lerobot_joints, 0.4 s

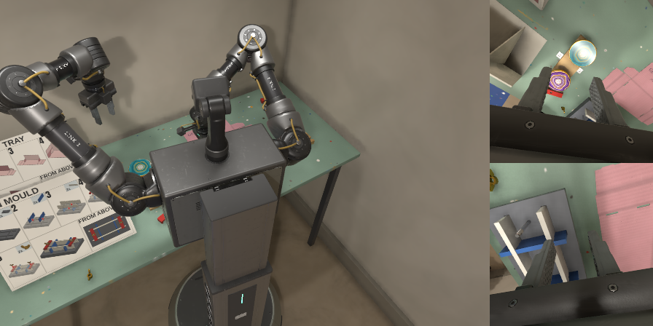R joints 121 3 -99 135 -63 16 -55, 318 -43 154, 0 1 -100, 99 15 0, 43. L joints 153 32 -127 114 -72 47 -162, 430 271 341, 0 0 -100, 59 -81 0, 50. Torso joints 705. Base. Camera -628 225 1197, 60 -28 -75, -38 -92 3
{"right_j1.pos": 120.6, "right_j2.pos": 3.1, "right_j3.pos": -99.1, "right_j4.pos": 134.9, "right_j5.pos": -62.8, "right_j6.pos": 16.1, "right_j7.pos": -55.1, "right_grip.pos": 39, "left_j1.pos": 153.2, "left_j2.pos": 32.0, "left_j3.pos": -127.5, "left_j4.pos": 114.2, "left_j5.pos": -71.5, "left_j6.pos": 47.2, "left_j7.pos": -161.8, "left_grip.pos": 45, "t1.pos": 705.3, "forward.pos": 0.0, "left.pos": 0.0, "turn_left.pos": 0.0}

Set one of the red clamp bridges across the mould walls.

{"right_j1.pos": 120.7, "right_j2.pos": 3.1, "right_j3.pos": -98.9, "right_j4.pos": 135.5, "right_j5.pos": -62.7, "right_j6.pos": 15.9, "right_j7.pos": -54.4, "right_grip.pos": 39, "left_j1.pos": 153.5, "left_j2.pos": 31.9, "left_j3.pos": -127.1, "left_j4.pos": 114.6, "left_j5.pos": -71.5, "left_j6.pos": 47.4, "left_j7.pos": -161.1, "left_grip.pos": 45, "t1.pos": 705.3, "forward.pos": 27.4, "left.pos": 1.4, "turn_left.pos": 5.8}
